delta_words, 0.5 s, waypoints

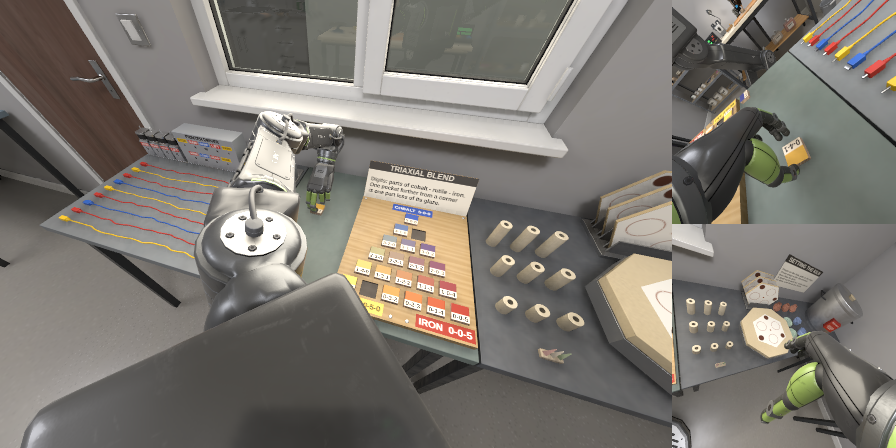R 446 118 -12, 0 100 0, 89 0 46, 96, tips 15 -12 123, 21 106 124, 4 106 125, -13 107 122, -28 104 102. L -65 556 588, 0 100 -2, 33 1 95, 47, tips 15 -16 124, 24 -78 125, 7 -78 125, -10 -40 66, -21 -39 60. Base. Head 63 49. Camera 597, 0 75 66, 100 0 0

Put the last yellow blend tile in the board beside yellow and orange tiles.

R right 0t500500500 L down 22 near 1 open 1t500500500i500500500m500500500r501500499l501500499 B500500500 E499500
